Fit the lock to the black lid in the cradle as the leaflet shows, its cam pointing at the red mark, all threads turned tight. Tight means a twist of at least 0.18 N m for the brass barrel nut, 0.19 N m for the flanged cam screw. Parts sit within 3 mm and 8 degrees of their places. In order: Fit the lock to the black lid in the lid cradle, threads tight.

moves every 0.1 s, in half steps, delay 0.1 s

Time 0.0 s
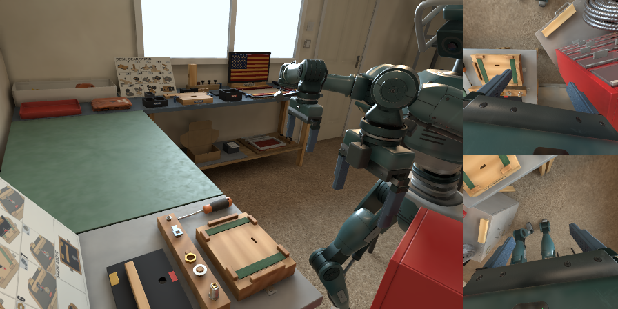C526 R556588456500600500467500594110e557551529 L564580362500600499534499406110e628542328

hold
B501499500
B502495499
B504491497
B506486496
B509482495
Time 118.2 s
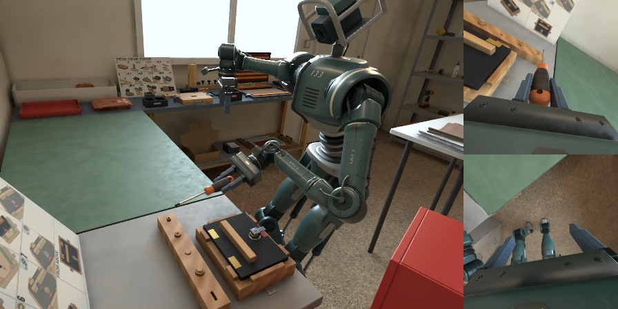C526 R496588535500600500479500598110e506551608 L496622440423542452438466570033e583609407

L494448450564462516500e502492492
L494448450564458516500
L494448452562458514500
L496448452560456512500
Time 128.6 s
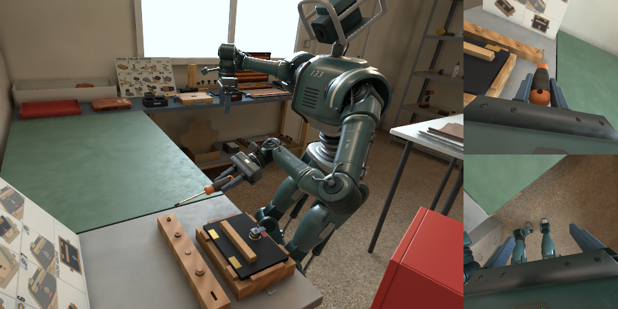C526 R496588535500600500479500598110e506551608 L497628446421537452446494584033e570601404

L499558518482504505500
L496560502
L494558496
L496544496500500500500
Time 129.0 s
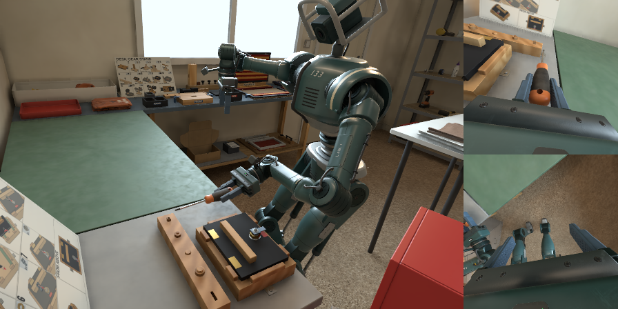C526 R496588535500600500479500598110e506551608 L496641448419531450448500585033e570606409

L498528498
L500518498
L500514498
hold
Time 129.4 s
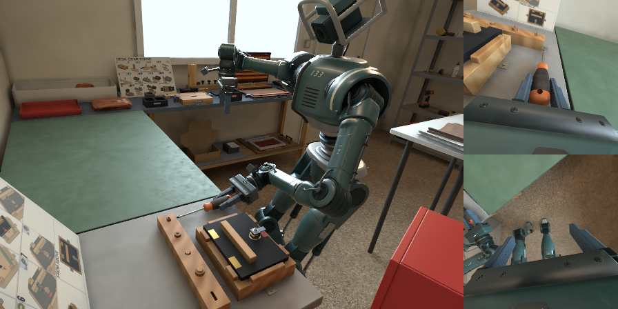C526 R496588535500600500479500598110e506551608 L496646448419531450448500585033e571607410

hold
hold
L500500500500500500517
hold
hold
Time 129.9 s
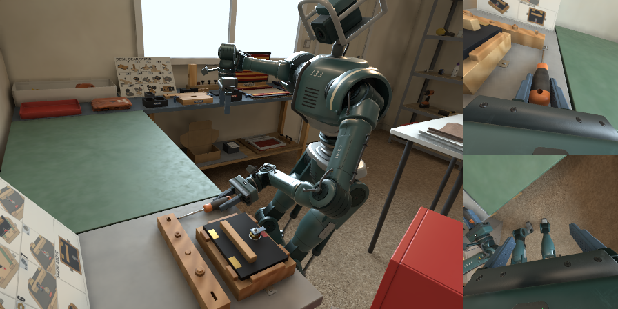C526 R496588535500600500479500598110e506551608 L496646448419531451448500585039e571607410

hold
hold
hold
L500492500
L500476500
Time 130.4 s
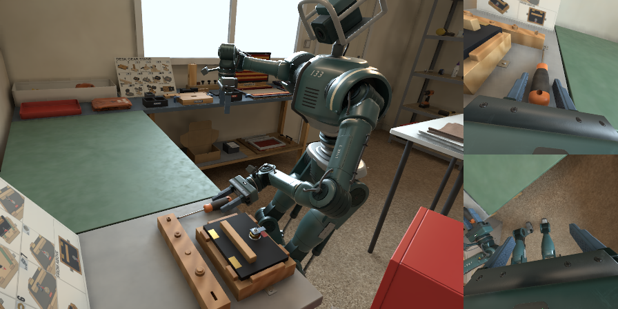C526 R496588535500600500479500598110e506551608 L496645448419531451448500585050e571607410

L500456500
L500438500
L500426500e486476486
L500420498
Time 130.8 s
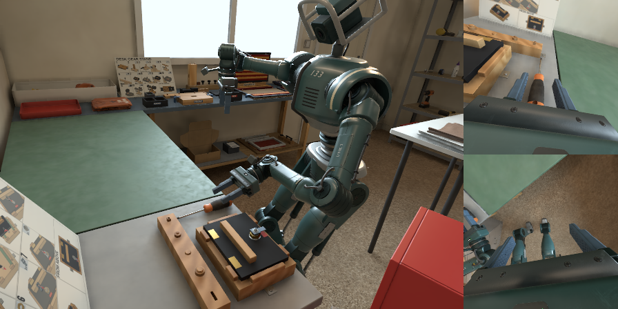C526 R496588535500600500479500598110e506551608 L496633448419531451448500585050e569604407

L500432500
L498448500
L498468500
hold
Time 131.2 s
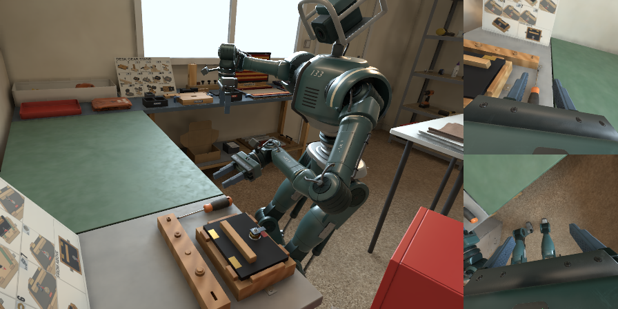C526 R496588535500600500479500598110e506551608 L496621448419531450448500585050e567600405

L500498500
hold
hold
hold
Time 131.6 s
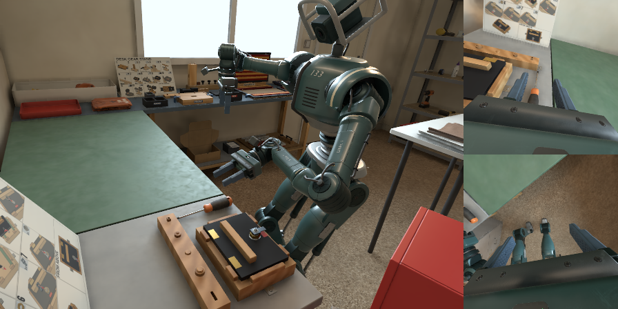C526 R496588535500600500479500598110e506551608 L496621448419531450448500585050e567600405

hold
hold
hold
hold
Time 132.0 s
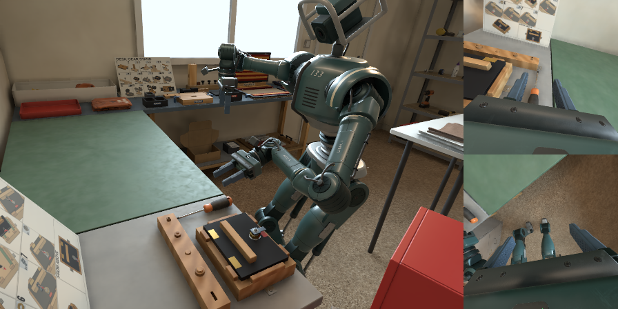C526 R496588535500600500479500598110e506551608 L496621448419531450448500585050e567600405

done
